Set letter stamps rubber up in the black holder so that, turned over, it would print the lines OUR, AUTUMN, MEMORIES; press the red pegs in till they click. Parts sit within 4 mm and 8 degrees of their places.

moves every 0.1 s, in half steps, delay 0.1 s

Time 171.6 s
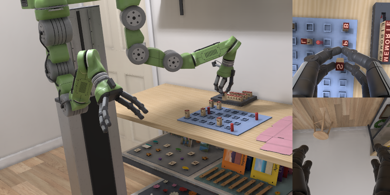C516 R468600564544571445578500562126t518426647i518574647m482574647r482426647e410606649 L582641764480596521574501567000t518507646i518493646m482482646r482513646e520589736

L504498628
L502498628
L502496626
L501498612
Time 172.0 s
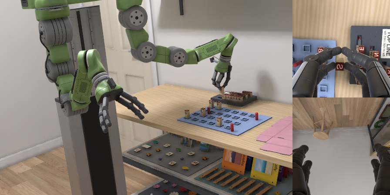C516 R468600564544571445578500562126t518426647i518574647m482574647r482426647e410606649 L584641791479596521574502567000t518507646i518493646m482482646r482513646e526586748

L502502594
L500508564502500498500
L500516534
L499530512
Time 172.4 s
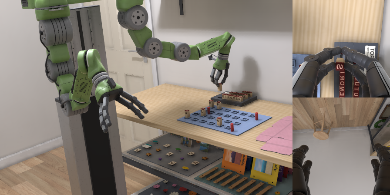C516 R468599564544571445578500562126t518426647i518574647m482574647r482426647e410606649 L585643805479596521574501567000t518507646i518493646m482482646r482513646e529583755

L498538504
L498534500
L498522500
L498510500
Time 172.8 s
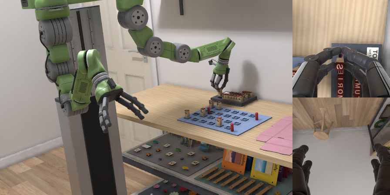C516 R468600564544571445579500562126t518426647i518574647m482574647r482426647e410606649 L585650806480596521574501567000t518507646i518493646m482482646r482513646e530585756

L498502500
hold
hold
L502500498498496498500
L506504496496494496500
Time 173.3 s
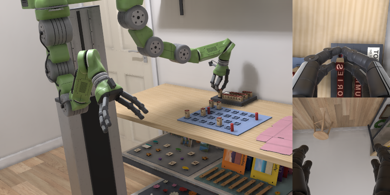C516 R468600564544571445579500562126t518426647i518574647m482574647r482426647e410606649 L585651806480596521574500568000t518507646i518493646m482482646r482513646e530585756

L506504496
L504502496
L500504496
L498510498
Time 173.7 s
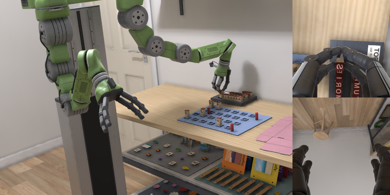C516 R468600564544571445579500562126t518426647i518574647m482574647r482426647e410606649 L587652805481596519572501569000t518507646i518493646m482482646r482513646e531585756

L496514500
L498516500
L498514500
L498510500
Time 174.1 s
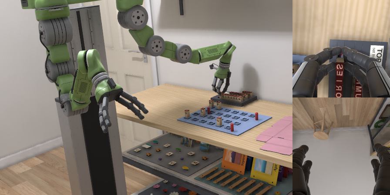C516 R468600564544571445579500562126t518426647i518574647m482574647r482426647e410606649 L586656804481596519572501569000t518507646i518493646m482482646r482513646e531586756

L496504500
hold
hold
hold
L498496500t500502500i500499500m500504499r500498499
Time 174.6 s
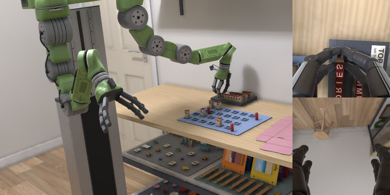C516 R468600564544571445579500562126t518426647i518574647m482574647r482426647e410606649 L586657805481596519573501569000t518507646i518493646m482482646r482513646e531586756

L498494500t500508501i500493501m500501500r500503500
L498490500t500511501i500488501m500499500r500506500
L496478494t500509500
L495462484r500504500
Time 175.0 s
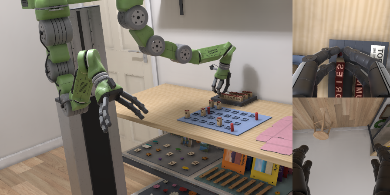C516 R468600564544571445579500562126t518426647i518574647m482574647r482426647e410606649 L586655804481596519572501569015t518516647i518486647m482482646r482517647e530586756

L495460460r500502500
L494468434
L490482404500500502500
L488490380
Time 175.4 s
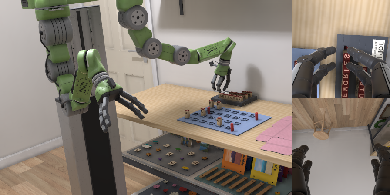C516 R468600564543571444579500562126t518426647i518574647m482574647r482426647e410606649 L586649797482596520573500569021t518519646i518481647m482481646r482519647e528588751

L488498371
L490500370500500502500
L488500371
L488498371
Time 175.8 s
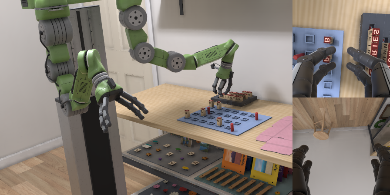C516 R468600564543571445579500562126t518426647i518574647m482574647r482426647e410606649 L583648771481596521573500568022t518519646i518481647m482481646r482519647e520592738

L488500373498502502500
L490500370
L490500370
L488500371
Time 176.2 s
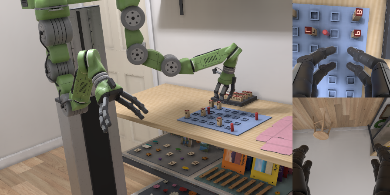C516 R468600564543571445579500562126t518426647i518574647m482574647r482426647e410606649 L581648744481596521574500568022t518519646i518481647m482481646r482519647e516594728

L488500371
L488498371500500500500
L488498371
L490500372
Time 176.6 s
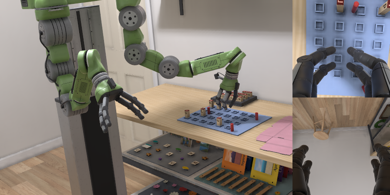C516 R468600564543571445579500562126t518426647i518574647m482574647r482426647e410606649 L578648716481596522574499568022t518519646i518481647m482481646r482519647e515594719

L491506384498502502500
L490510402
L492518430
L495522460
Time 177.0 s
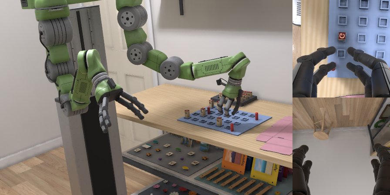C516 R468600564544571445579500562126t518426647i518574647m482574647r482426647e410606649 L576649690480595522574500567022t518519646i518481647m482481646r482519647e518594708

L497514482
hold
hold
hold
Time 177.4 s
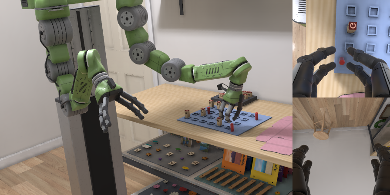C516 R468600564544571445579500562126t518426647i518574647m482574647r482426647e410606649 L575652686480596522574500567022t518519646i518481647m482481646r482519647e518595707

L500512502
L500524504
L500524504
L500518502
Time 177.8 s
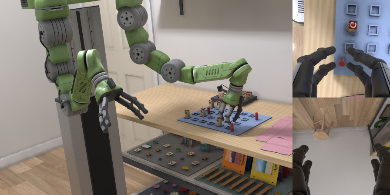C516 R467600564544571445579500562126t518426647i518574647m482574647r482426647e410606649 L575655687480596522574501567022t518519646i518481647m482481646r482519647e519596707

L498510502
hold
hold
hold
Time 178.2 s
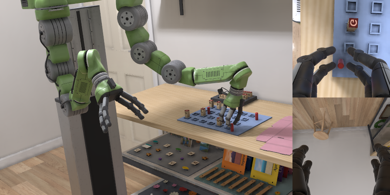C516 R468600564544571445579500562126t518426647i518574647m482574647r482426647e410606649 L576658687480596522574500567022t518519646i518481647m482481646r482519647e519597707

Lm500508500r500492500
L498498500m500515495r500485495
Lm500515494r500485494
Lm500514494r500486494
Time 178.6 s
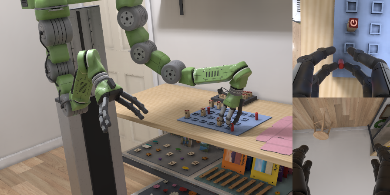C516 R468600564544571445579500562126t518426647i518574647m482574647r482426647e410606649 L576658687480596521574500567022t518519646i518481647m482488645r482513645e519597707

Lm500514494r500486494
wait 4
L498494500
L498486500
L498466500
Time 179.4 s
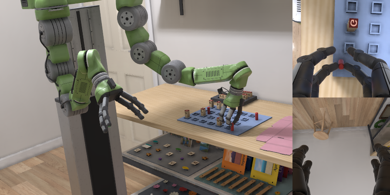C516 R468600564544571445579500562126t518426647i518574647m482574647r482426647e410606649 L576657687480596521574500567022t518519646i518481647m482488645r482513645e519597707

L498446504
L497436516
L498440534
L500458564
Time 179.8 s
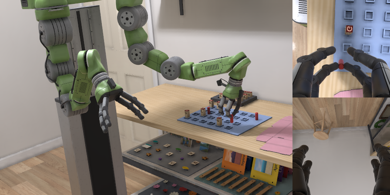C516 R468600564544571445579500562126t518426647i518574647m482574647r482426647e410606649 L576646689481596521574500567022t518519646i518481647m482488645r482513645e518593708

L502478594
L501492614
L502496626
L502498630
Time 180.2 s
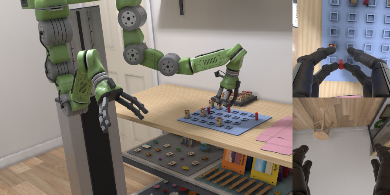C516 R468600564544571445578500562126t518426647i518574647m482574647r482426647e410606649 L577642709481596521574501567022t518519646i518481647m482488645r482513645e515590716

L502500630
L502500628
L502498630
L500498630
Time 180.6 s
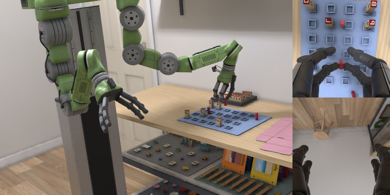C516 R468600564544571445578500562126t518426647i518574647m482574647r482426647e410606649 L578642740480596520574501567022t518519646i518481647m482488645r482513645e514591727

L502498630
L502498628
L502500630
L502500630
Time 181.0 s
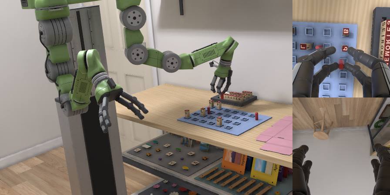C516 R468600564544571445578500562126t518426647i518574647m482574647r482426647e410606649 L579642767480596520574501567022t518519646i518481647m482488645r482513645e517590737

L502498630
L502496630
L502498626
L501500614
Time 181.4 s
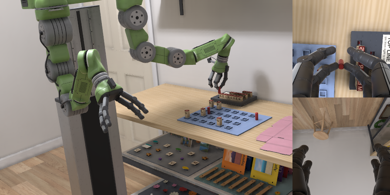C516 R468600564544571445578500562126t518426647i518574647m482574647r482426647e410606649 L581642794479596520574502567022t518519646i518481647m482488645r482513645e524587749

L500504594
L500510562
L500516534
L499528514
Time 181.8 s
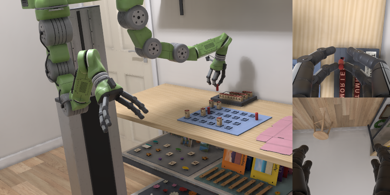C516 R468600564544571445578500562126t518426647i518574647m482574647r482426647e410606649 L581644809480596521574501567022t518519646i518481647m482488645r482513645e528584757

L498540504502500498500
L498536500
L498522500
L498510500
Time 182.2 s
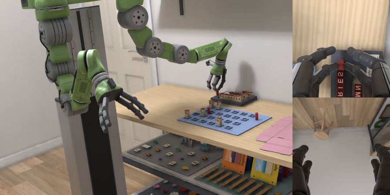C516 R468600564544571445579500562126t518426647i518574647m482574647r482426647e410606649 L581651810480596521574501567022t518519646i518481647m482488645r482513645e528586757

hold
hold
hold
L503500492
L509502485
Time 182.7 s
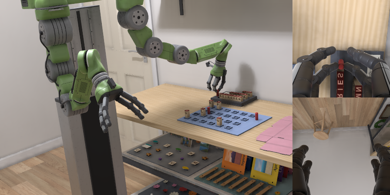C516 R468600564544571445579500562126t518426647i518574647m482574647r482426647e410606649 L581652810480596522574500567022t518519646i518481647m482488645r482513645e527587757

L507504490
L502506496
L498506500
L496506500500500498500
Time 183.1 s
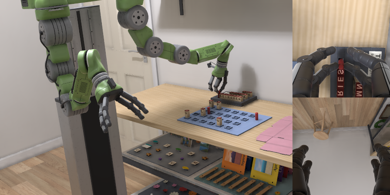C516 R468600564544571445579500562126t518426647i518574647m482574647r482426647e410606649 L583653807480596522574500567022t518519646i518481647m482488645r482513645e528587756

hold
hold
hold
hold
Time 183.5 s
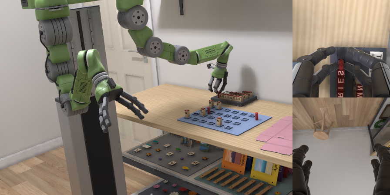C516 R468600564544571445579500562126t518426647i518574647m482574647r482426647e410606649 L583654808481596522574500567022t518519646i518481647m482488645r482513645e528587756

L498500500
L498506500
L498514500
L496520500
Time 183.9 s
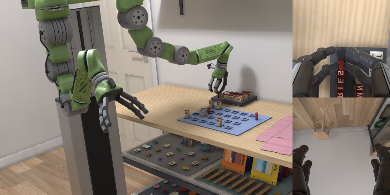C516 R468600564544571445579500562126t518426647i518574647m482574647r482426647e410606649 L583655808481596522574500567022t518519646i518481647m482488645r482513645e528587756

L496524500
L496522500
L496524500
L494524500
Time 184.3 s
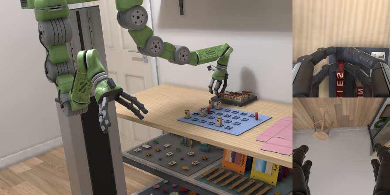C516 R467600564544571445579500562126t518426647i518574647m482574647r482426647e410606649 L583658808482596522574499567022t518519646i518481647m482488644r482513645e529588757

hold
hold
hold
L496496500
